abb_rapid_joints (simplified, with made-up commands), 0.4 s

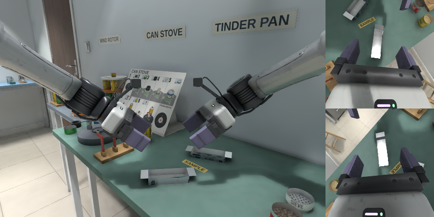R joints -42 12 -21 103 55 -57 75, 30 -41 142, -9 78 -62, 99 12 0, 94. L joints -48 21 -22 103 69 -40 74, 14 93 143, 9 -78 -62, -99 -12 0, 94. Torso joints 656. Base. Camera -458 16 351, 96 5 -28, 5 -100 -1
T_ROB_R: MoveAbsJ [-42.5,11.7,-21.1,102.6,54.9,-56.8,75.2], v10, fine, tool0;
T_ROB_R: g_MoveTo 93.9;
T_ROB_L: MoveAbsJ [-47.5,21.1,-22.2,103.1,69.4,-39.5,74.1], v10, fine, tool0;
T_ROB_L: g_MoveTo 93.6;
Set_torso [655.7];
Set_base [0.0,0.0,0.0];

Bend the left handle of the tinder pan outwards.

Stop;
